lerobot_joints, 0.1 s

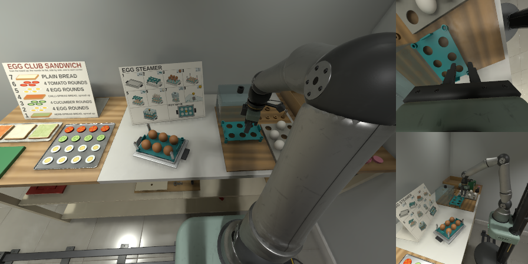R joints 23 12 12 114 -3 54 -79, 458 -91 126, 0 1 -100, -94 35 0, 28. Torso joints 479. Base. Head -2 49. Camera 10 147 627, 65 -3 -76, -4 -100 0
{"j1.pos": 22.7, "j2.pos": 12.4, "j3.pos": 11.5, "j4.pos": 114.4, "j5.pos": -2.7, "j6.pos": 53.7, "j7.pos": -79.4, "grip.pos": 25, "t1.pos": 479.3, "forward.pos": 0.0, "left.pos": 0.0, "turn_left.pos": 0.0, "pan.pos": -2.4, "tilt.pos": 49.3}

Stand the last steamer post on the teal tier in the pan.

{"j1.pos": 28.7, "j2.pos": 17.2, "j3.pos": 12.9, "j4.pos": 107.8, "j5.pos": -4.1, "j6.pos": 55.3, "j7.pos": -87.6, "grip.pos": 25, "t1.pos": 478.0, "forward.pos": 0.0, "left.pos": 0.0, "turn_left.pos": 0.0, "pan.pos": -2.5, "tilt.pos": 49.2}
